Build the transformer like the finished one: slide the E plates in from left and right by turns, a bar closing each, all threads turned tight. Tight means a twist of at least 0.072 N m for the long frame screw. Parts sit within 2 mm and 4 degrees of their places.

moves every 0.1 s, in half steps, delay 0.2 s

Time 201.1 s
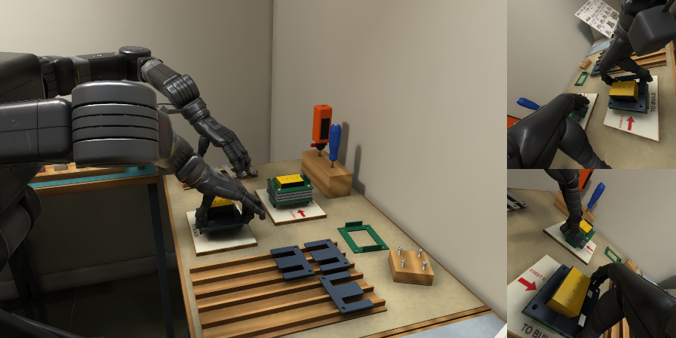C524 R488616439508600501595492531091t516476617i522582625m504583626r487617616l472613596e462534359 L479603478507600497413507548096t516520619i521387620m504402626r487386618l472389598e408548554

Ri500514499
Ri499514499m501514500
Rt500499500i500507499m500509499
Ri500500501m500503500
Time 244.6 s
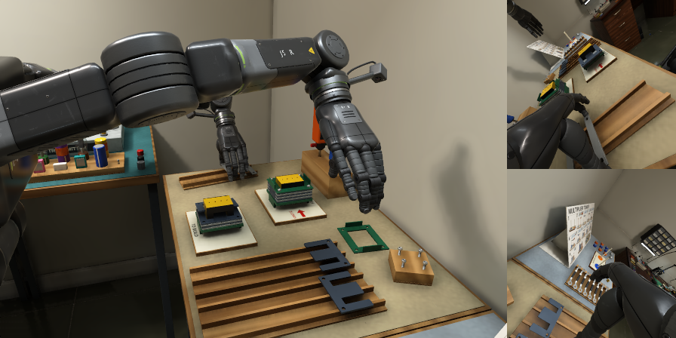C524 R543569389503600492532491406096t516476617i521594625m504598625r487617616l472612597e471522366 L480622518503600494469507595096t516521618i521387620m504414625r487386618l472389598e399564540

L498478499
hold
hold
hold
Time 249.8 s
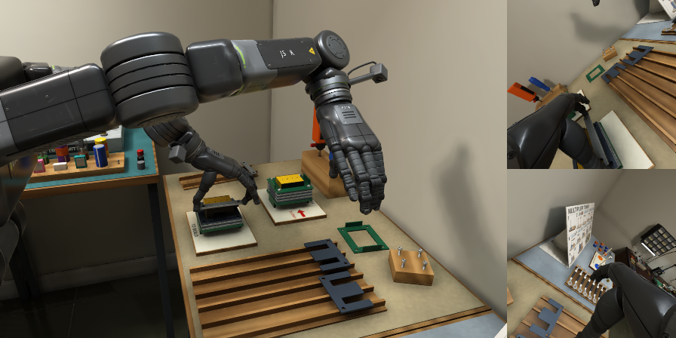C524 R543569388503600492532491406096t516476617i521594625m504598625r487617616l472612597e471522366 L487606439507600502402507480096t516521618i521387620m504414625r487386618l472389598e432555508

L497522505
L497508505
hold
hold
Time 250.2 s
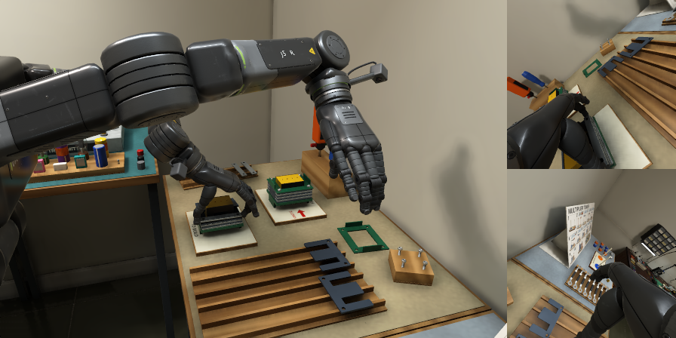C524 R543569388502600492532491406096t516476617i521594625m504598625r487617616l472612597e471522366 L487615440507600502402507480096t516521618i521387620m504414625r487386618l472389598e431560508

hold
Lt500499500m500493500
Lt501500500
Lt500501500m501493500
Lt500501500m500493500
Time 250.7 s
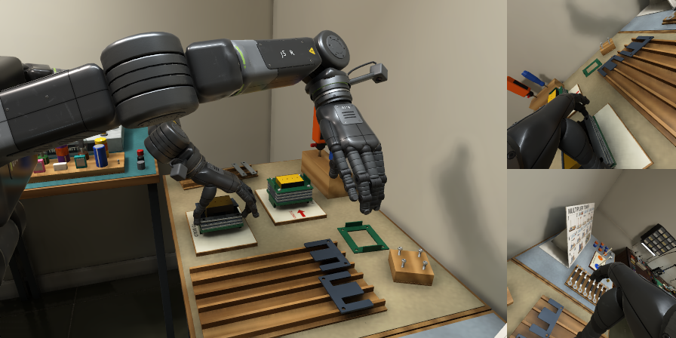C524 R543569388503600492532491406096t516476617i521594625m504598625r487617616l472612597e471522366 L486615440507600502402507480096t516520618i521387620m504410625r487386618l472389598e431560509

Lm500494500
Lt500499500
Lm499499500
hold
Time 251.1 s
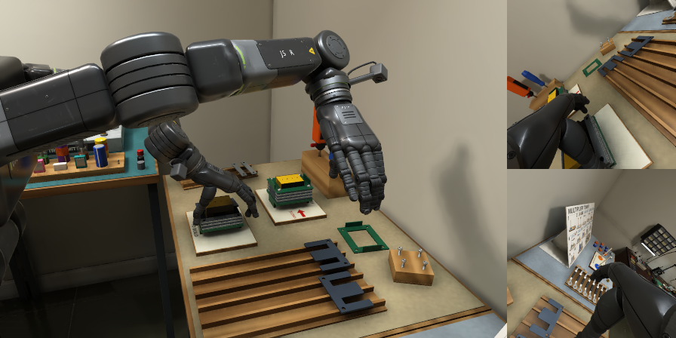C524 R543569388503600492532491406096t516476617i521594625m504598625r487617616l472612597e471522366 L486615440507600502402507480096t516521618i521387620m505402625r487386618l472389598e431560509

hold
R497524501t500506503i500518496m500514497r500495503l500498501 L497490501
R497552501t500501500i500522492m500518494r500499500l500502498 L494482501
R500586500i500518493r500501499 L494472510500504500500e496478514
R500602500l500504497 L493468522500510500500
R499614502l499504497 L497470546500522500500
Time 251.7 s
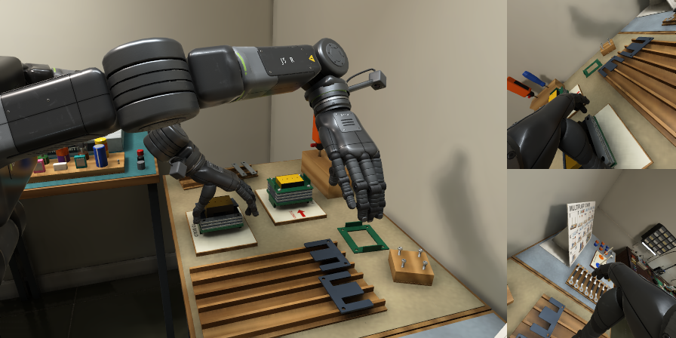C524 R543574388503600492532491406096t516480619i521608622m504610623r487614617l473609599e472524366 L486613440507600502402507480096t516520618i521387620m504401625r487386618l472389598e431559509

R499614502e510558511 L497476564500532500500
R498614503e508560517 L498480579501540498500
R498612503e504562519 L496480585498542499500
R499598502e502560520 L496482585500542500500
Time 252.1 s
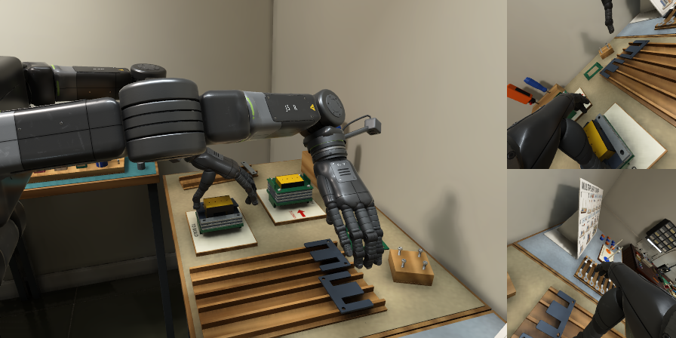C524 R543595388502600492532492406096t516477617i521616618m504616619r487617615l472614595e474535366 L486609448507600501400507493096t516520618i521387620m504401625r487386618l472389598e425555518

R500576500 L499480584500542500500
R500544500 L500480583500542500500
L500482583500542500500
L499480577499538497500
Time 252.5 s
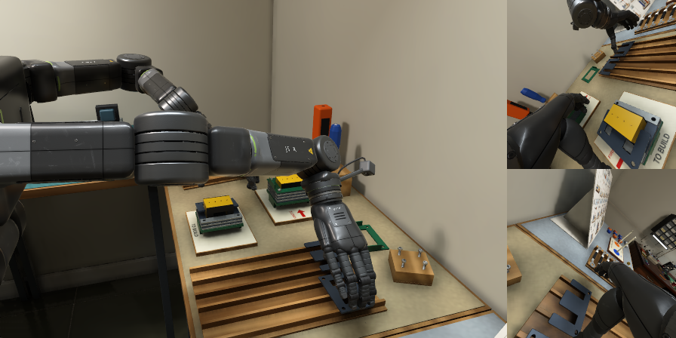C524 R544615389502600492532491406096t516477617i521616618m504616619r487617615l472614595e475546369 L486605464507600499403507521096t516520618i521387620m504401625r487386618l472389598e411550533

R497496498 L497484564499534497500
L499490539
L500494514500510500500
hold
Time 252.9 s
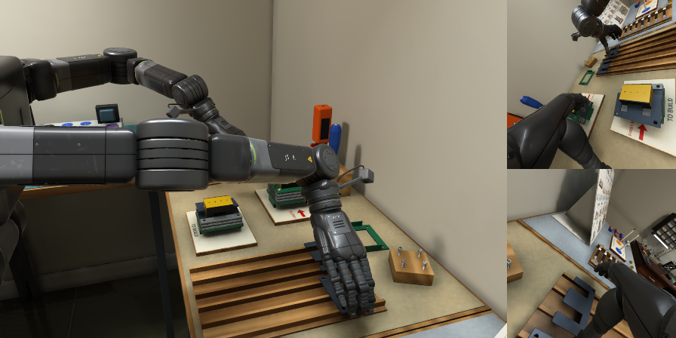C524 R544618389503600492532491406096t516477617i521616618m504616619r487617615l472614595e475547370 L486602479507600497411508546096t516520618i521387620m504401625r487386618l472389598e400548541

hold
hold
hold
hold
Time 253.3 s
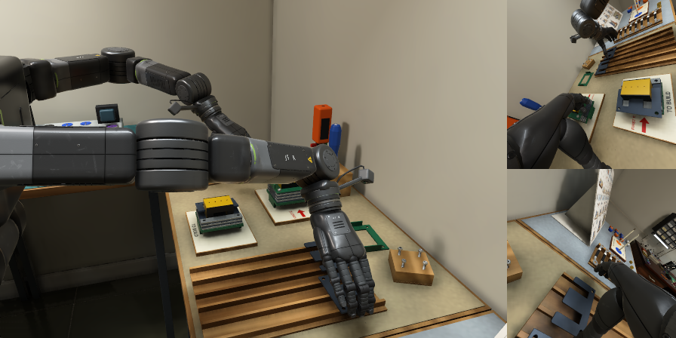C524 R544618389503600492532491406096t516477617i521616618m504616619r487617615l472614595e475547369 L486602481507600496413508549096t516520618i521387620m504401625r487386618l472389598e399547542

L497500498
L497500498502500501500
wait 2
Ri500494504m500493505
Ri500484505m500486504
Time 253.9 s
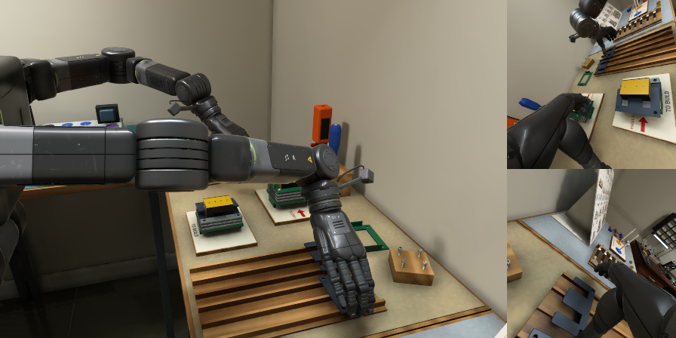C524 R544618389503600492532491406096t516477617i521616618m504616619r487617615l472614595e475547369 L486602481506600497413507549096t516520618i521387620m504401625r487386618l472389598e399547542

Ri500484505m500485503
Ri500485504m500484502
Ri500490502
hold
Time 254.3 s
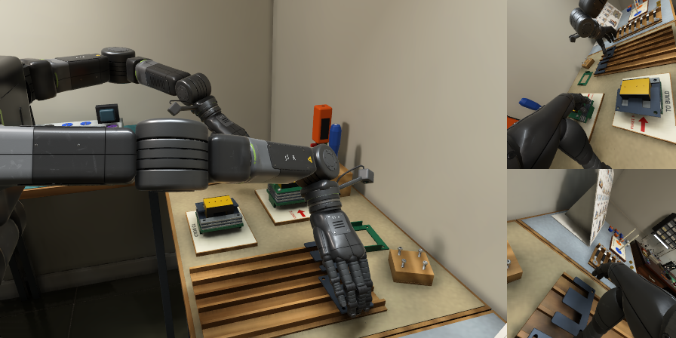C524 R544618389503600492532491406096t516477617i521602623m504604623r487617615l472614595e475547369 L486602481506600497413507549096t516520618i521387620m504401625r487386618l472389598e399547542

hold
hold
hold
R500514496504500500500
R503530492506500501500
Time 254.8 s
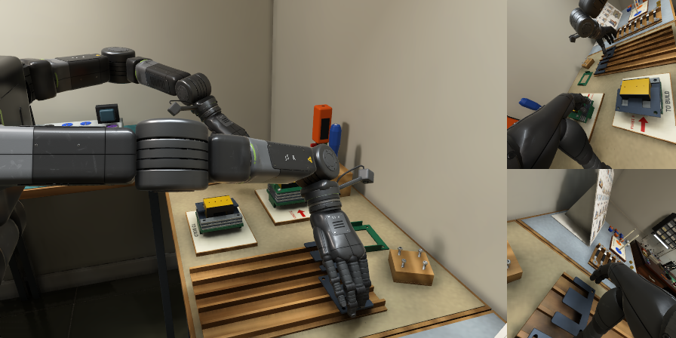C524 R544618389503600492532491406096t516477617i521592625m504594625r487617615l472614595e475547369 L486602481506600497413507549096t516520618i521387620m504401625r487386618l472389598e399547542

R502530489502500501500
R501516491497500498500
R500510493t500501500
R498510492
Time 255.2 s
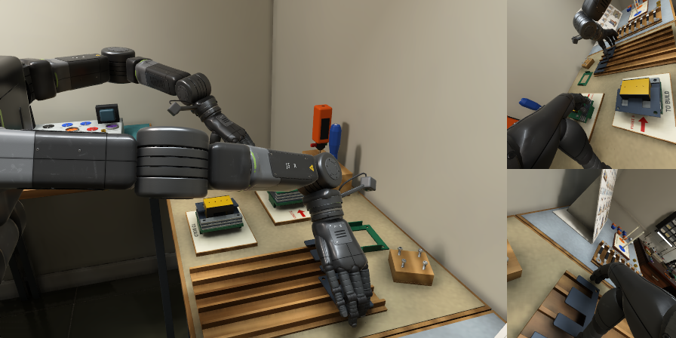C524 R544622388502600494532494405096t515477617i521592625m504594625r487617615l472614595e475550369 L485602481506600497413507549096t516520618i521387620m504401625r487386618l472389598e399547542

hold
L499498497
hold
R498496499
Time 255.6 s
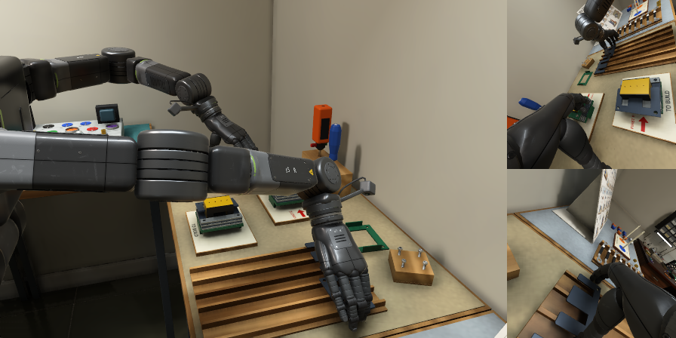C524 R544623387503600493532492405096t515478617i521592625m504594625r487617615l472614595e475551369 L486602481506600497413507549096t516520618i521387620m504401625r487386618l472389598e400548542

hold
hold
Ri500486500m500489500
hold
